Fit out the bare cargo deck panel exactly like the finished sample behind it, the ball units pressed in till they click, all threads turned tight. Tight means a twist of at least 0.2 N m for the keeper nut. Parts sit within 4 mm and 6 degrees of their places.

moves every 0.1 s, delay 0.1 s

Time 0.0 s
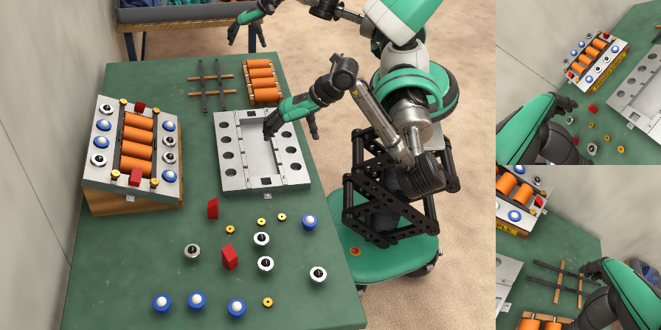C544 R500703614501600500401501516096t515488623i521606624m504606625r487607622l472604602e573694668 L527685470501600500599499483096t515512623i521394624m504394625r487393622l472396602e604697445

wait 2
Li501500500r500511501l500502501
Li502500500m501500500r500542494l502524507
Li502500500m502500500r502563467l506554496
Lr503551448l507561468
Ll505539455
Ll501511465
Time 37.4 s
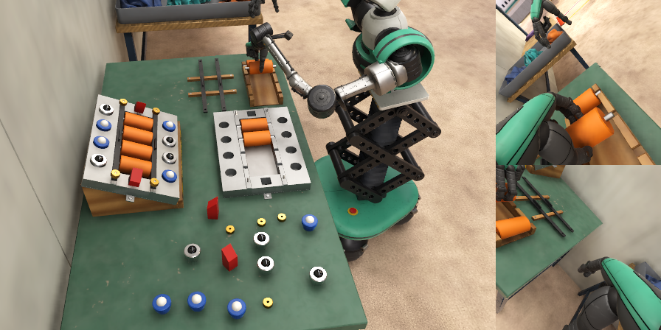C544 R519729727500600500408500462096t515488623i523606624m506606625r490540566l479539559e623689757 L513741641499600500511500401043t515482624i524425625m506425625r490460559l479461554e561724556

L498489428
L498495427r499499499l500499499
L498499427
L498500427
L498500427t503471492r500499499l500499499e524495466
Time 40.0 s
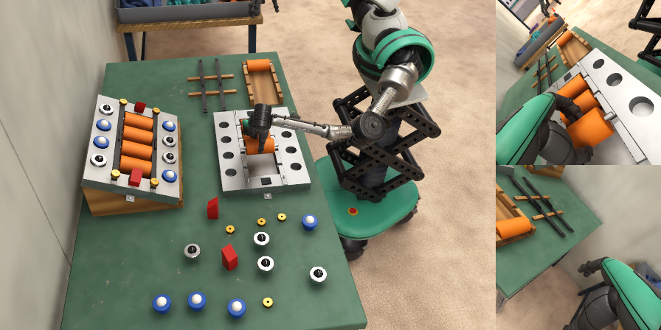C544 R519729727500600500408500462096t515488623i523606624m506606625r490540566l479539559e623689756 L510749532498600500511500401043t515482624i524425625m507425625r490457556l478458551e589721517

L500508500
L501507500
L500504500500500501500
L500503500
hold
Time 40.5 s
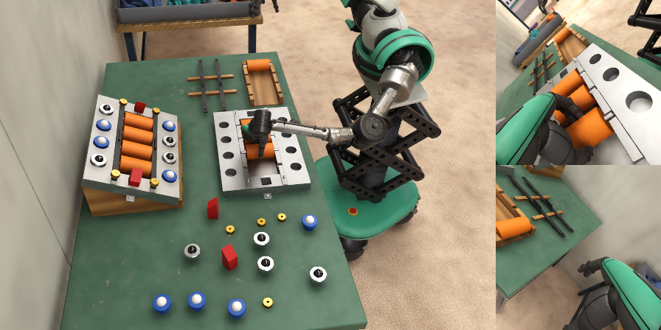C544 R519729727500600500408500462096t515488623i523606624m506606625r490540566l479539559e623689756 L509754532498600500512500401043t515482624i524425625m507425625r490457556l478458551e590722516

hold
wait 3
L501498501
hold
hold
hold
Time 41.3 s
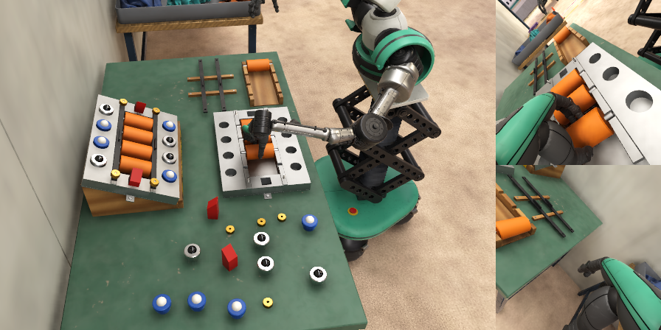C544 R519729727500600500408500462096t515488623i523606624m506606625r490540566l479539559e623689756 L509754532498600500512500401043t515482624i524425625m507425625r490457556l478458551e590722516

L500500500t501485497i499507499m499508498
Lt499500500i500501500m500501500
Lt500501500i500499500m500499500
L501497500t500501500i500498500m500498500
L501485501t500501500i500497500m500497500
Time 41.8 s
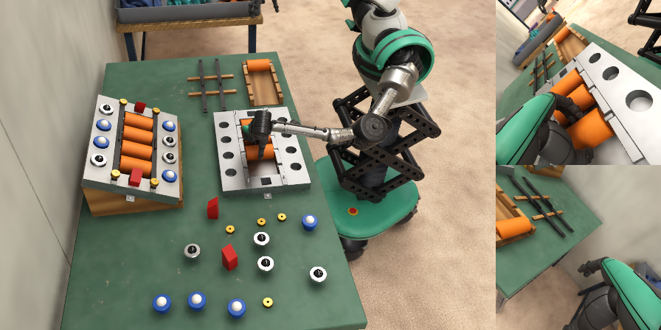C544 R519729727500600500408500462096t515488623i523606624m506606625r490540566l479539559e623689756 L509755532498600500512501401046t515485624i524424625m506424626r490457556l478458551e590722516

L501474506t500502500i500497500m500497500
L500471525t500504500i500497500m500497500r500500503l500501503
L501476546t500502500r500501504
L501484561r500502507l501502506
L501491567500500499500t500499500l500501504
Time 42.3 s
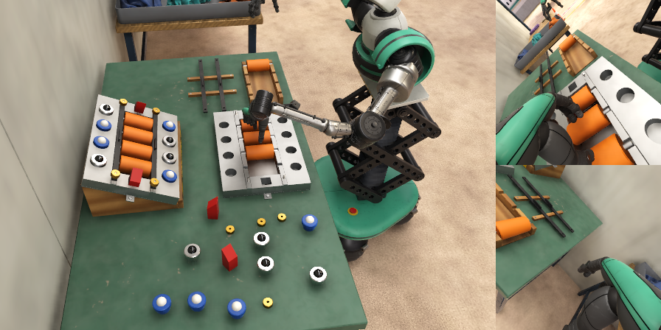C544 R519729727500600500408500462096t515488623i523606624m506606625r490540566l479539559e623689756 L510743545498600500511500401053t515488624i524420625m506420626r490458559l478459553e588721517

L501496570r500499503l500500503e487506513
L501498570r500500502l500500502
L501498570r500500502
L501500570
L501500570l501500501
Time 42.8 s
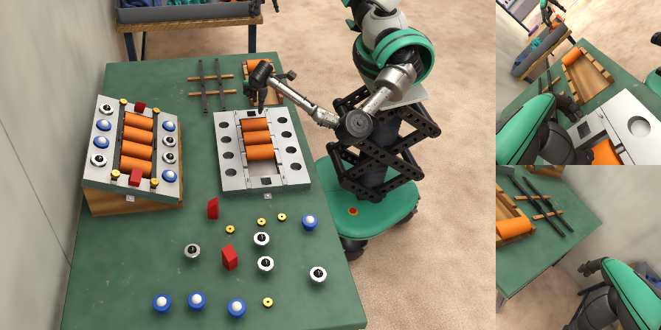C544 R519729727500600500408500462096t515488623i523606624m506606625r490540566l479539559e623689756 L510742580499600500511500401052t515487624i524420625m506420626r490459565l478460558e581724524

L501500570r500501501
L501499570
L501499570500500499500l500501501
L501500570
L502499570e479495539
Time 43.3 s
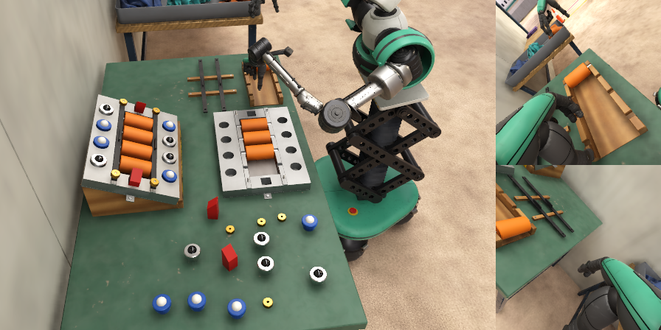C544 R519729727500600500408500462096t515488623i523606624m506606625r490540566l479539559e623689756 L511742616500600499511499401052t515487624i524420625m506420626r490460566l479461559e569727540

L502500570
L501499569
L501499569501500500500
L501500566
L501500555e493487540
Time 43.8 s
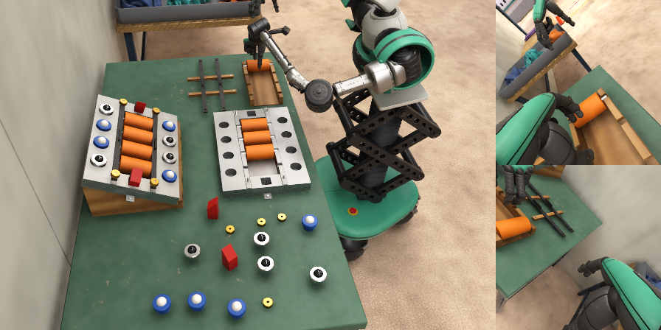C544 R519729727500600500408500462096t515488623i523606624m506606625r490540566l479539559e623689756 L511742651500600499511499401052t515487624i524420625m506420626r490460566l479461560e559723563

L501500541e494483526
L500499522e497487512
hold
hold
hold
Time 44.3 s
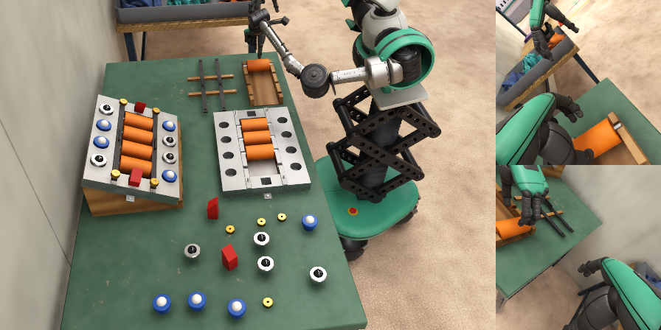C544 R519729727500600500408500462096t515488623i523606624m506606625r490540566l479539559e623689756 L512742666500600499511499401052t515487624i524420625m506420626r490460566l479461560e557717576

hold
hold
L499500499
hold
hold
L500500500
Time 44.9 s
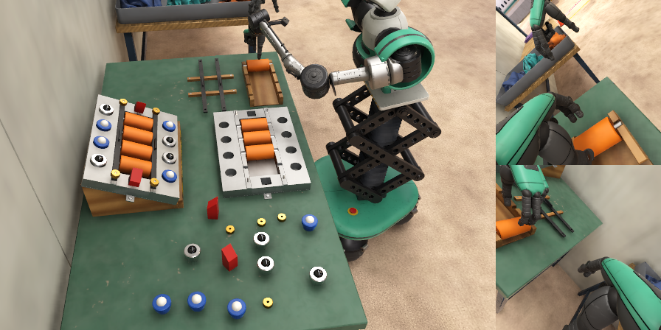C544 R519729727500600500408500462096t515488623i523606624m506606625r490540566l479539559e623689756 L511742666500600500511500401052t515487624i524420625m506420626r490460566l479461560e557717576

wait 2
L500515500e500501494
L499530499e501505492
L499535498e503510493
L500527499
L500515500
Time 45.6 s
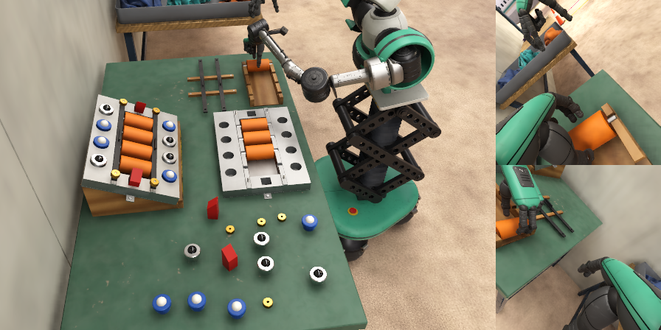C544 R519729727500600500408500462096t515488623i523606624m506606625r490540566l479539559e623689756 L511752665500600500511500401052t515487624i524420625m506420626r490460566l479461560e557719574

L500506500
hold
hold
Lt500497500i500503500m500503500
Lt500495500i500505500m500505500
Lt500495500m500505500
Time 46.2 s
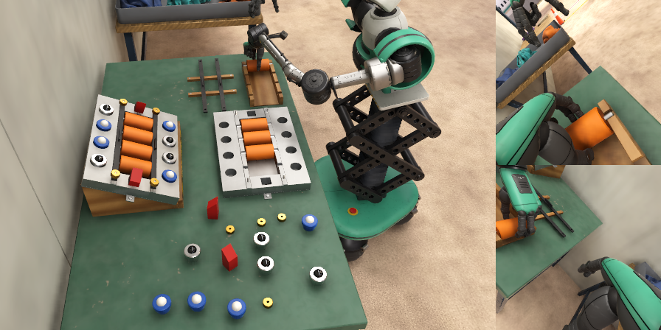C544 R519729727500600500408500462096t515488623i523606624m506606625r490540566l479539559e623689756 L511755665500600500511500401049t515486624i524421625m506421626r490460566l479461560e558721573

Lt500501500i500501500m500501500
Lt500490499i499504500m500505499r500500499l500499499
Lt501479496i499509499m500510497r500500497l501500497
L501497500t502470493i498514498m499514496l501500497
L501486499t502472493r500500497l501499497
L500472496t502471492i499516497m499516495r500500497l501499497
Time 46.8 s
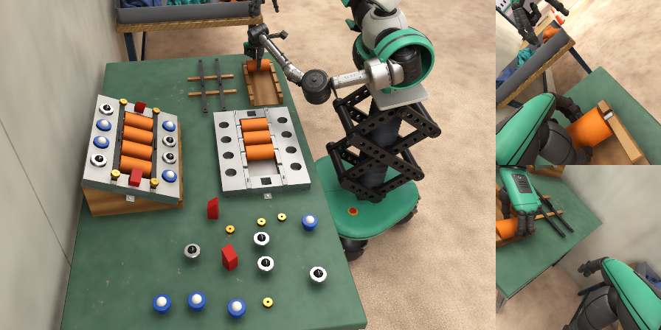C544 R519729727500600500408500462096t515488623i523606624m506606625r490540566l479539559e623689756 L511755665500600500511500401043t515482624i524424626m506424625r490460563l479461557e558721573

L500461482r500500497
L501458466r500500497l500500498
L501465449r500500497l500500498
L500476438e507497453
L500488432r500499498l500499498e512501449
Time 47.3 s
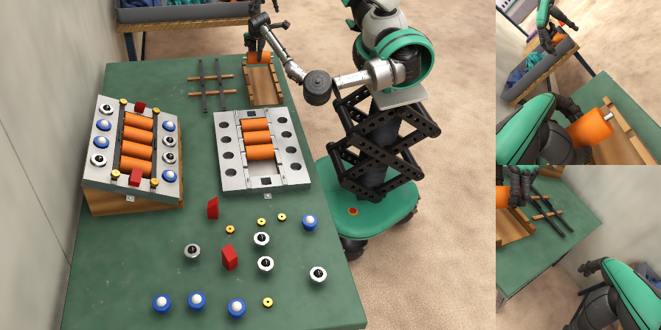C544 R519729727500600500408500462096t515488623i523606624m506606625r490540566l479539559e623689756 L511738650499600500511500401043t515482624i524424626m506424625r490460559l479460553e557716564

L500494431500500499500e517504451
L501497431e520505454
L501499431r499499499l500499499e523504456
L501500431e524503459
L501500431e525501463
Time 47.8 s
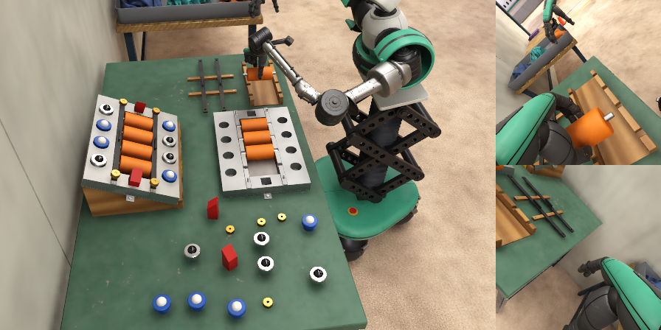C544 R519729727500600500408500462096t515488623i523606624m506606625r490540566l479539559e623689756 L511735616500600500512500401043t515482624i524424626m506424625r490459557l478459551e566718540

L501500431t503472492r500498499e526500466
L501500431e526498470
L500500431e525497473
L500499431
L500499431
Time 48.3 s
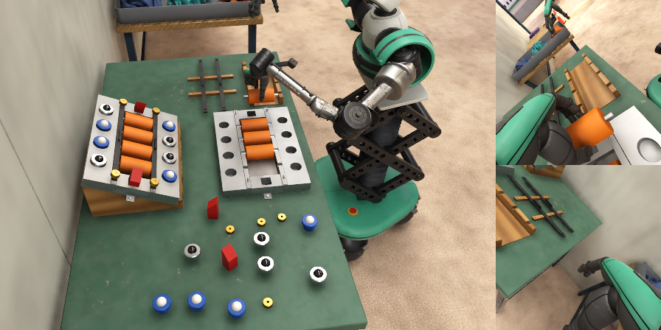C544 R519729727500600500408500462096t515488623i523606624m506606625r490540566l479539559e623689756 L512735581500600501512501401043t515482624i524424626m506424625r490457556l478458551e579717523

L501499432
L501500432
L501500432
L501500432e508490492
L501502433e505488494
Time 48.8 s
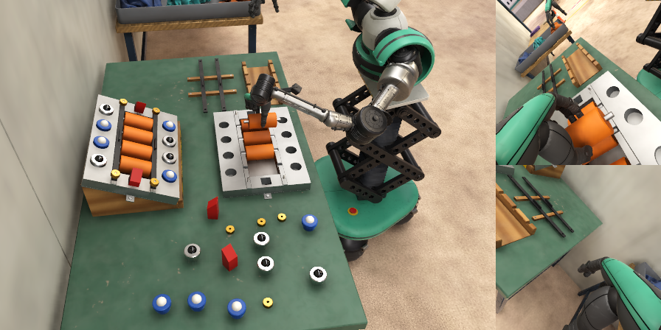C544 R519729727500600500408500462096t515488623i523606624m506606625r490540566l479539559e623689756 L512736546500600501512501401043t515482624i524424626m506424625r490457556l478458551e588715515

L500507434
L500512438
L500518454
L500520471
L500515488
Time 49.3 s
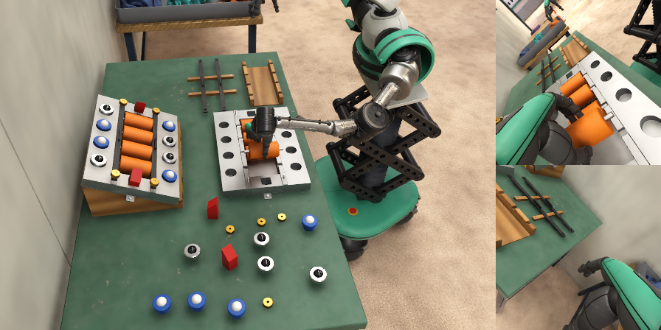C544 R519729727500600500408500462096t515488623i523606624m506606625r490540566l479539559e623689756 L512742517500600501512501401043t515482624i524424626m506424625r490457556l478458551e588711514

hold
hold
L500498500
hold
L500499500
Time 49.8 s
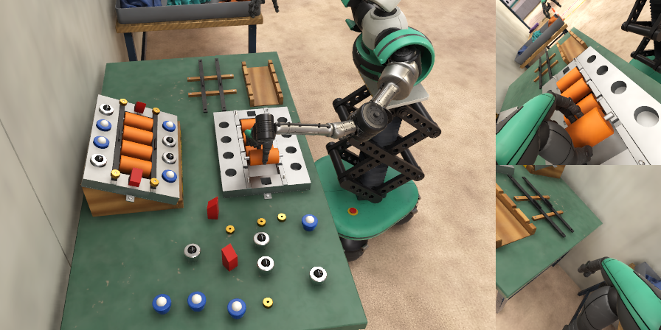C544 R519729727500600500408500462096t515488623i523606624m506606625r490540566l479539559e623689756 L512744515501600500512500401043t515482624i524424626m506424625r490457556l478458551e588712515

hold
hold
L501499501
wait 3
L499505500
L498511499500500499500
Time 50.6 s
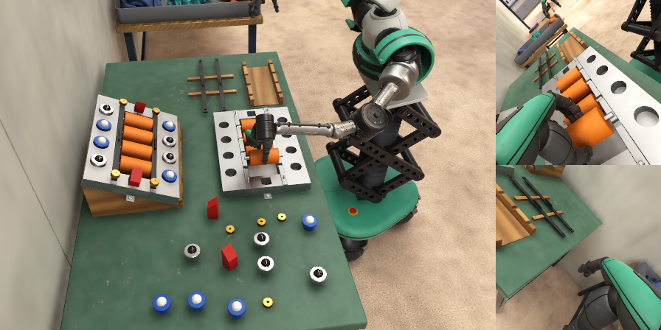C544 R519729727500600500408500462096t515488623i523606624m506606625r490540566l479539559e623689756 L512744515501600500512500401043t515482624i524424626m506424625r490457556l478458551e588712515

L499514499
L500513499
L501512499
L500510500
L500508500
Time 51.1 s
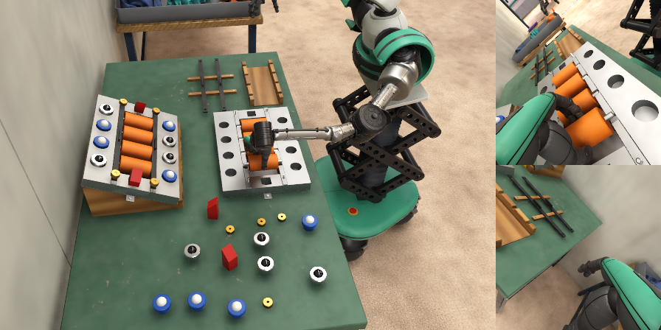C544 R519729727500600500408500462096t515488623i523606624m506606625r490540566l479539559e623689756 L512751514502600500512500401043t515482624i524424626m506424625r490457556l478458551e587714515

L500506500
L501505500
L501503501
hold
L500499500
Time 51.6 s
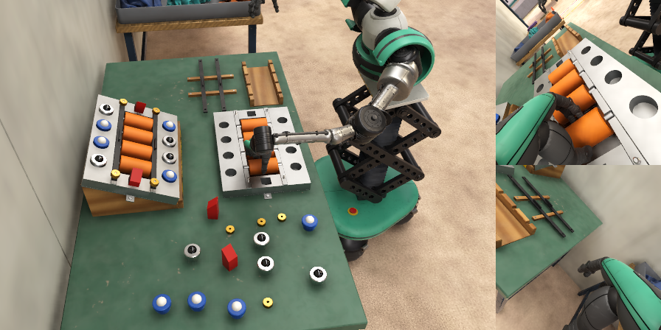C544 R519729727500600500408500462096t515488623i523606624m506606625r490540566l479539559e623689756 L512755515501600500512500401043t515482624i524424626m506424625r490457556l478458551e588715515

hold
hold
hold
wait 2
L500500500t501478496i498512498m500512497
Lt500493499i499504499m500504499
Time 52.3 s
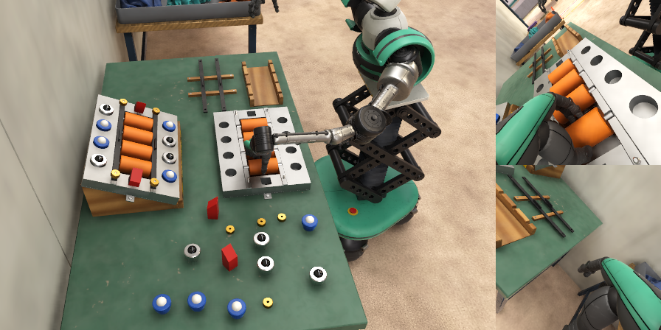C544 R519729727500600500408500462096t515488623i523606624m506606625r490540566l479539559e623689756 L512755514501600500512500401043t515482624i524424626m506424625r490457556l478458551e587715516

Lt500501500i500499500m500499500
L501496501t500501500i501498500
L501483501t500501500i501498500m500498500
L501469500t500501500i500497500m500497500
L500463500t500504500i500496500m500496500r500501502l500501501
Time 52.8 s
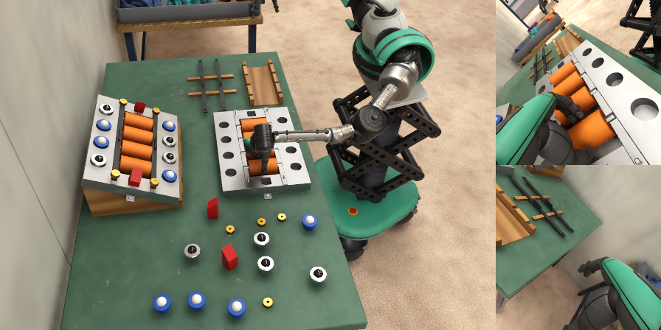C544 R519729727500600500408500462096t515488623i523606624m506606625r490540566l479539559e623689756 L512751515501600500512500401048t515484624i524422625m506422626r490457556l478458551e587715515

L500466500t500503500i499498500m500498500r500500504l501503503
L500479500r500501503l500502505
Lr500502506l500501503
Lr500502505l500500502
Lr500501505l501500502
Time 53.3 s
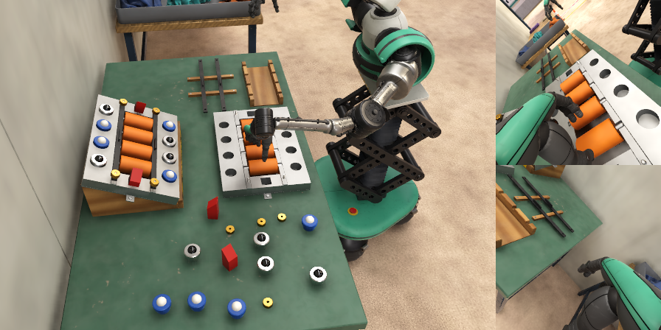C544 R519729727500600500408500462096t515488623i523606624m506606625r490540566l479539559e623689756 L512740514501600500512500401053t515487624i524419625m506420626r490459562l478461555e586710516

Lr500500502
Lt500499500r500500502l500500502
Ll500500502 B502503500
B506513499
Ll500500502 B513528499
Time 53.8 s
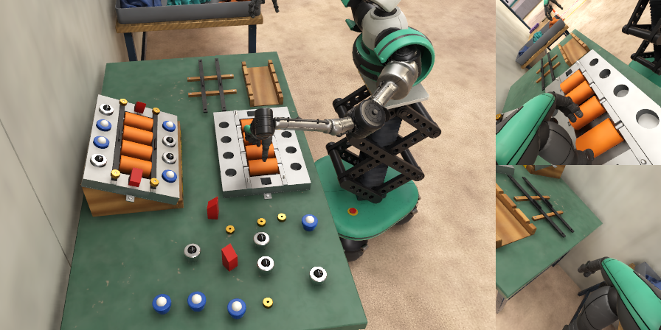C544 R519729726500600500408500462096t515488623i523606624m506606625r490540566l479539559e622689756 L512739514501600500512500401053t515487624i524419625m506420626r490460566l478461558e585710515

B519542498
B523551498
L499503495 B525554498
Ll501500500 B524552498
B521544498
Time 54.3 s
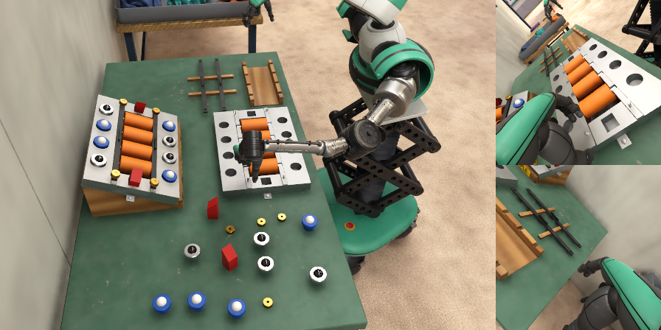C544 R512729702500600500407500462096t515488623i523606624m506606625r490540566l479539559e617689735 L503740490501600500511500401053t515487624i524419625m506420626r490460566l478461560e578710494

B515533498
B509519499
hold
hold
hold
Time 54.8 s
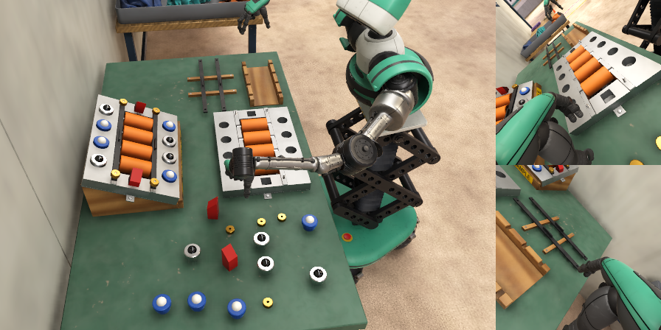C544 R508729690500600500407500463096t515488623i523606624m506606625r490540566l479539559e612689719 L498740478502600500511500401053t515487624i524419625m506420626r490460566l479461560e572710479

hold
hold
hold
hold
hold
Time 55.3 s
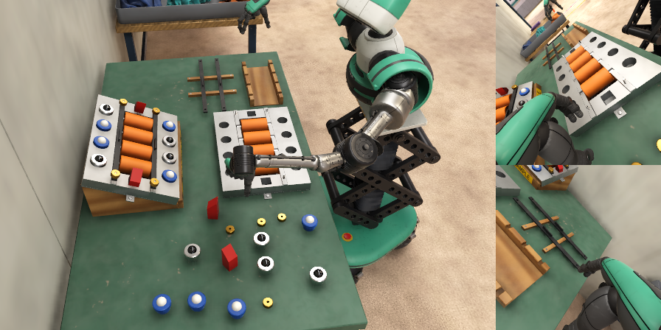C544 R508729691500600500407500463096t515488623i523606624m506606625r490540566l479539559e612689720 L498740479501600500511500401052t515487624i524419625m506420626r490460566l479461560e572710479

hold
hold
R487503497500502500500t500503501i500494501m500497500 L495501514500497500500t500497500i500503500m500503500
R473507494500503500500t500508501i500489501m500492500 L490501530500493500500t500492500i500508500m500509500
R457512491500505500500t500512501i501486501m500488500 L484502547500487500500t500489500i500512500m500511500
